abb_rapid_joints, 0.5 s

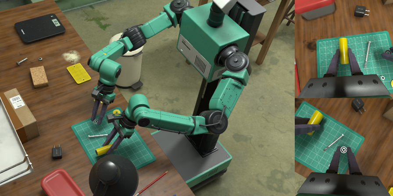R joints 69 4 -44 55 -138 84 7, 610 32 53, 37 18 -91, 44 -90 0, 21. L joints 57 33 -39 77 -138 80 21, 630 168 45, 53 -2 -85, -4 -100 0, 25. Torso joints 726. Camera 991 853 1236, -40 -53 -75, -85 52 9
T_ROB_R: MoveAbsJ [68.6,4.1,-44.3,54.6,-138.2,84.0,7.2], vmax, fine, tool0;
T_ROB_R: g_MoveTo 20.8;
T_ROB_L: MoveAbsJ [57.3,32.6,-39.0,76.6,-138.1,80.4,21.2], vmax, fine, tool0;
T_ROB_L: g_MoveTo 25.4;
Set_torso [726.0];

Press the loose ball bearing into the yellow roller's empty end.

T_ROB_R: MoveAbsJ [61.0,14.0,-42.6,75.1,-128.6,83.4,-6.7], vmax, fine, tool0;
T_ROB_R: g_MoveTo 0.3;
T_ROB_L: MoveAbsJ [48.6,45.4,-36.2,105.1,-125.9,84.4,19.8], vmax, fine, tool0;
T_ROB_L: g_MoveTo 0.0;
